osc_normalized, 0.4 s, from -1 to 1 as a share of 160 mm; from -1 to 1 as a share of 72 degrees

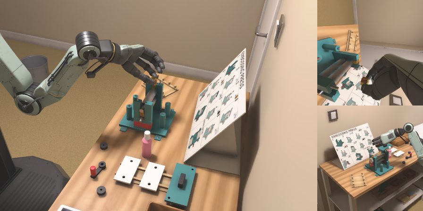R 670 185 215, 82 5 -57, -5 100 0, 24, tips 28 39 148, 28 75 151, 5 88 150, -16 89 145. Camera 938 -666 774, -22 76 -61, 95 31 5

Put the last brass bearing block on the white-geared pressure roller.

[-0.092, -0.315, -0.177, -0.001, 0.003, -0.027, 0.84, 0.000, 0.000, 0.000, 0.000, 0.000, 0.000, 0.000, 0.000, 0.000, 0.000, 0.000, 0.000]
